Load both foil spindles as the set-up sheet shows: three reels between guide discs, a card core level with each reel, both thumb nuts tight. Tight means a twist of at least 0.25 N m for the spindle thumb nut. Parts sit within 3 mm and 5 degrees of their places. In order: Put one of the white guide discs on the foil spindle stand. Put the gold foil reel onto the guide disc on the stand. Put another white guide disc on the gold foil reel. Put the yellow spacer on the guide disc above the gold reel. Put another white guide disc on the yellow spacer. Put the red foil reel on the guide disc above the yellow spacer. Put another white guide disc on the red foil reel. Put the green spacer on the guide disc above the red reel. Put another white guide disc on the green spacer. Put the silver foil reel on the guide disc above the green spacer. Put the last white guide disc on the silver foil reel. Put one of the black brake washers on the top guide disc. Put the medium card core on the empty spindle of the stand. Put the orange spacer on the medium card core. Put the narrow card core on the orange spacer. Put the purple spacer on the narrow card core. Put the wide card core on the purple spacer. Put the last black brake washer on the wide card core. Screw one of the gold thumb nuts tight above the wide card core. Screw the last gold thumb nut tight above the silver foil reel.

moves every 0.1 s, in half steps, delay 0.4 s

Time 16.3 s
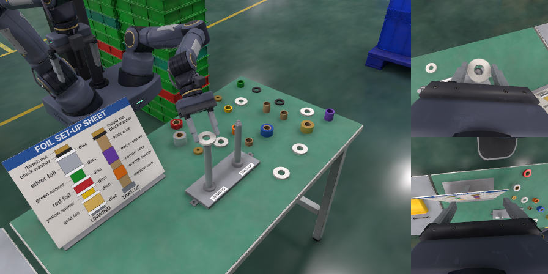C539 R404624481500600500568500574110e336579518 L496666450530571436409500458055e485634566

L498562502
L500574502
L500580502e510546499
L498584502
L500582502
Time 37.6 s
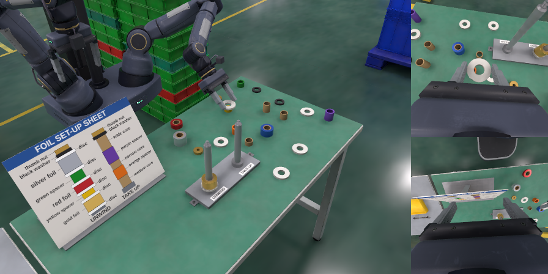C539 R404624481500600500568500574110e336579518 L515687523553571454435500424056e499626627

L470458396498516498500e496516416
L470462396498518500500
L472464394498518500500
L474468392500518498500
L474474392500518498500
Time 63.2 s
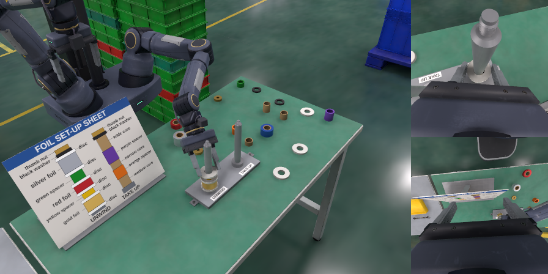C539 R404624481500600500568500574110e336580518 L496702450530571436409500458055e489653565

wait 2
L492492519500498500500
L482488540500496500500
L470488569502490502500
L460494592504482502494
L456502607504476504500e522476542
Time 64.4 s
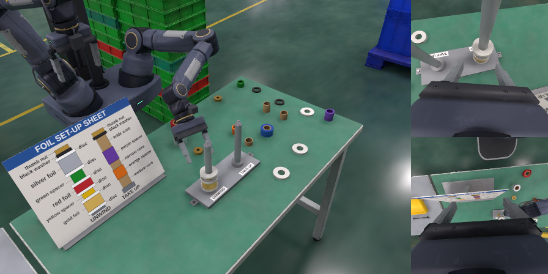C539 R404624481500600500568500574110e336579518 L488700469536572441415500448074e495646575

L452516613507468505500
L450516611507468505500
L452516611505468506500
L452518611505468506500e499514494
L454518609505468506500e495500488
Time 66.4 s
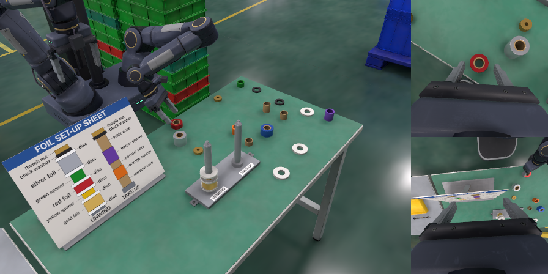C539 R404624481500600500568500574110e336579518 L458714544556582486474500403068e493636576

L510518499
L504506500
hold
L498498502500500502476
L498498502
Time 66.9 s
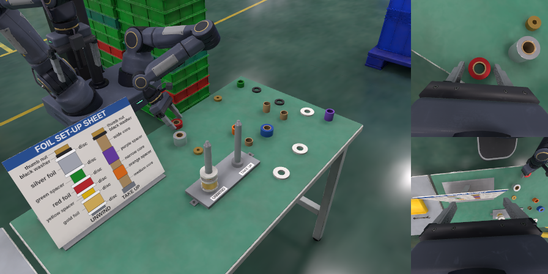C539 R404624481500600500568500574110e336579518 L462722543556582486474501403068e495640578

hold
hold
hold
hold
L500496500
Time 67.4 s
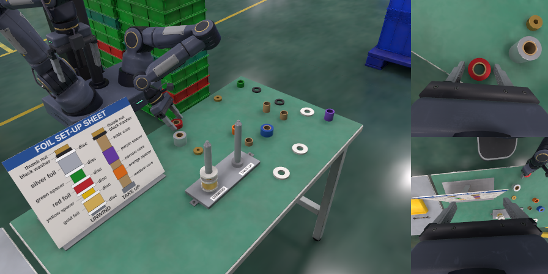C539 R404624481500600500568500574110e336579518 L463722543555582486474500403068e495640578

L502484498500502500492
L503466490498504500500
L511446469498510500500e500462526
L519434448500516498500e501456530
L528430431500522498500
L529430421500524500500
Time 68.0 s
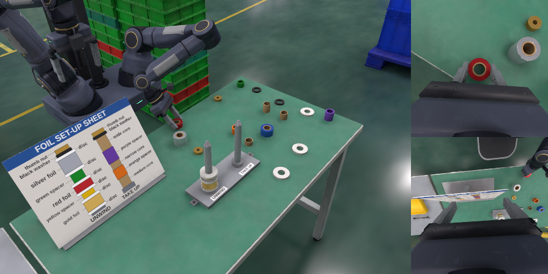C539 R404624481500600500568500574110e336579518 L463721542555582485474500404050e495639579

L529434419500524500500
L530434417498526500500e496476518
L532436417498526500500e497486512
L533438419498524500504e496490504
L530438417498524500500e495494494
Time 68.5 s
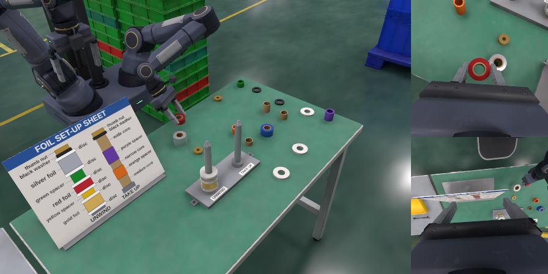C539 R404624481500600500568500574110e336579518 L468705528552582477460501409050e495628586

L530438415498524498500e495496488
L530440417500524498500e494502482
L530442417500524500500
L532444413498524500500
L532450413498524498500
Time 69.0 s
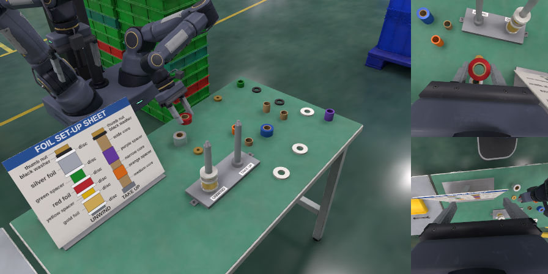C539 R404624481500600500568500574110e336579518 L476688506545582466440500420050e494623588

L532454409498524498500
L532460409500524500500
L532466409500524500500
L532472411498524498500
L530478417498522498500
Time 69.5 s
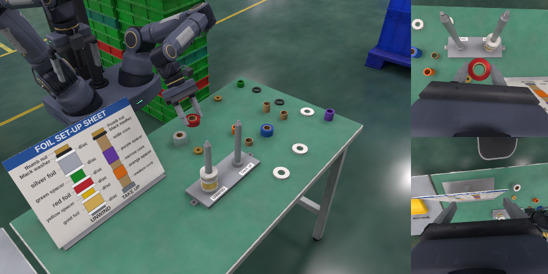C539 R404624481500600500568500574110e336579518 L485674482537582457425500434050e491624581

L524486431498518500500
L516494452498512500500
L509502471500508498500
L505502487500504498500
hold
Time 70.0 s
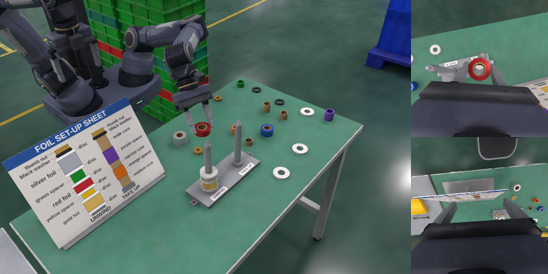C539 R404624481500600500568500574110e336579518 L493665458527582450412500452050e483630565

hold
L498500502
hold
hold
hold
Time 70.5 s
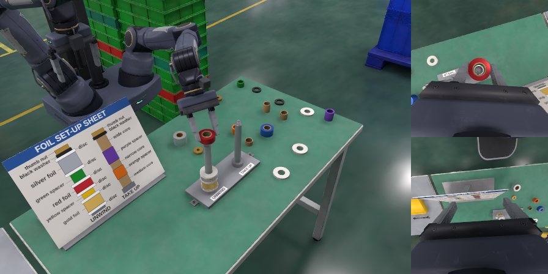C539 R404624481500600500568500574110e336579518 L496665451524582448409500458050e478633558

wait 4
L500510504
L500520504
L500530504
L500534502
L500550502
L500564504e517536506
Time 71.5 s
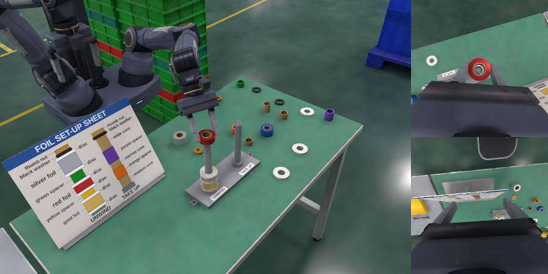C539 R403624481500600500568500574110e336579518 L496666450524582448409500458050e478633558

L498578504498500500500e521546506
L498580502e516544504
L498578502
L498572502
L498550502
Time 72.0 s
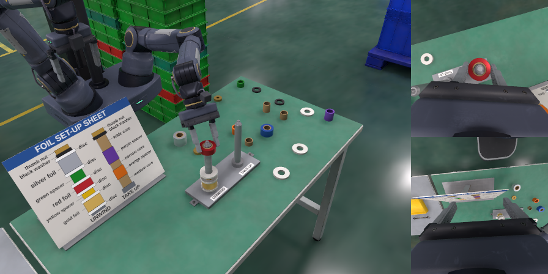C539 R403624481500600500568500574110e336579518 L496678451524582448409500458050e481639559

L500530504500500500518
L500512504
hold
hold
hold
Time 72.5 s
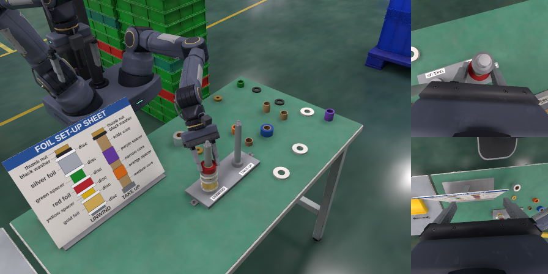C539 R404624481500600500568500574110e336579518 L496697451524582448409500458050e484648560

hold
hold
hold
L494490519
L492484539500498500500
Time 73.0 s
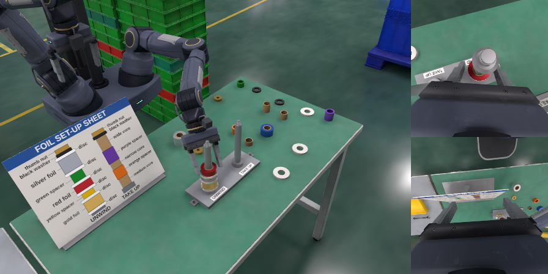C539 R404624481500600500568500574110e336579518 L496699451524582448409500458068e484649560

L497478571500490500500
L503476594500484500500
L511478612500482500500
L517482615500480500500
L525488614502478500500e532472587
L529490612502478500500
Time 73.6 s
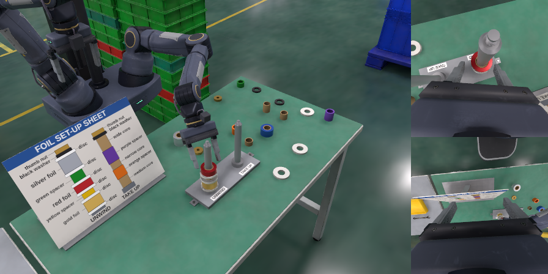C539 R404624481500600500568500574110e336579518 L495697458526582448410500455068e489645566

L533494611500478502500
L537496611500478502500
L539498611500478500500
L538498609502478500500e504478586
L541500613502476500500e500484588
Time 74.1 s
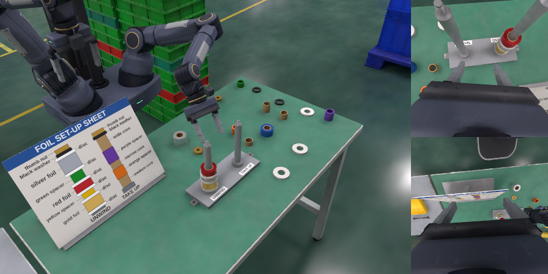C539 R404624481500600501568500574110e336579518 L500693487535582454420500440068e499636589

L540500609500478500500e494482587
L540500609500478500500e488478586
L541500611500478500500e482478586
L540500607500478500500e477480580
L537500599502478502500e475480573
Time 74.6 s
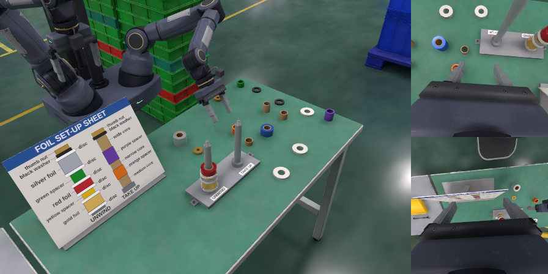C539 R404624481500600500568500574110e336579518 L510692516543582462434500425068e501629613

L527500578502482502500e479486552
L517500551500488500500
L509498527
hold
hold
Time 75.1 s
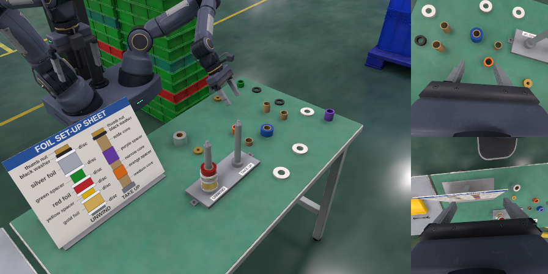C539 R404624481500600500568500574110e336579518 L521693544550582471450500413068e496623636

hold
hold
hold
L498500498
hold
hold
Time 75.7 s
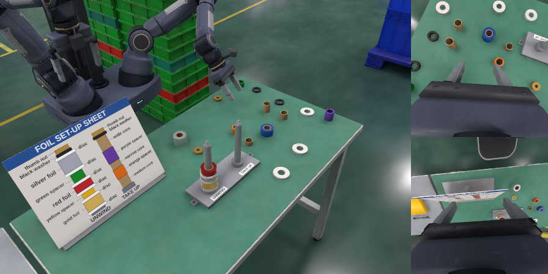C539 R404624481500600500568500574110e336579518 L524693550551582474455500411068e494622641

hold
B503498500
B511491500
B523481500
B533472499
B542465499
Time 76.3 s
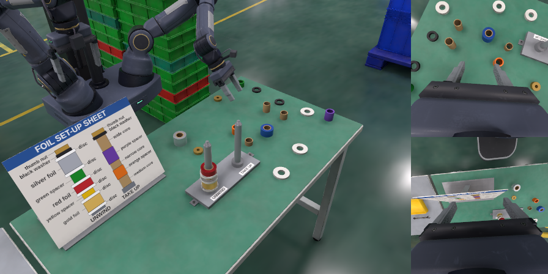C539 R404623481500600500568500574110e336579518 L524693550551582474455500411068e494622640

B545463499
B545463500
B540467500
B533472500
B523481499
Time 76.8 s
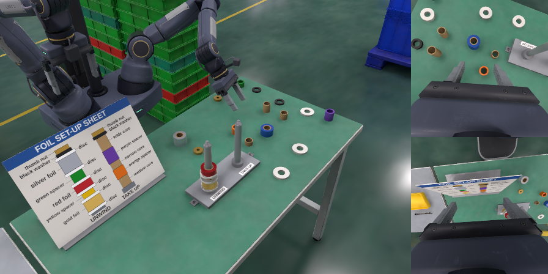C539 R406624461500600500568500573110e338579501 L526693530551582473454500411068e496622623

B511491499
hold
hold
hold
hold
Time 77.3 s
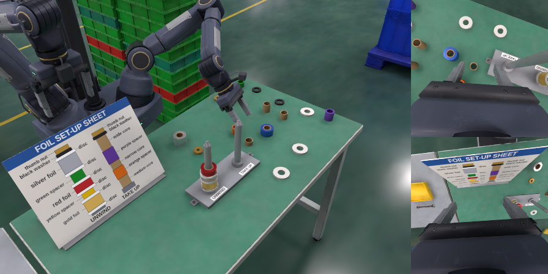C539 R409624438500600501568499573110e341579477 L529693507551582474454500411068e500622599

hold
hold
hold
L511502511500498498506
L529506525500494498500
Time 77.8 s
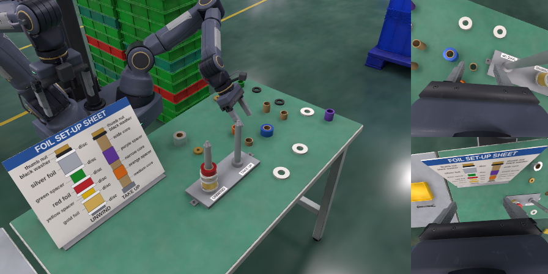C539 R409624439500600500568500573110e342579476 L530693507551582474454500411068e500622598

L552514545498490496500
L570518560497488494500e492516539
L583520569497486492500e492520543
L585522570497486492500e494522539
L587522572497484492500e495524533
L585522572497484492500e495524531
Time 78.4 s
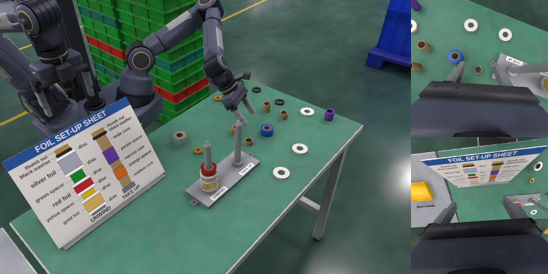C539 R409624439500600500568500573110e342579476 L536695512553581475458500409068e499622601

L583520571497486492500e496526526
L585520572499486494500e500528522
L583520571499486494500
L585522572499486492500
L581522569499486492500
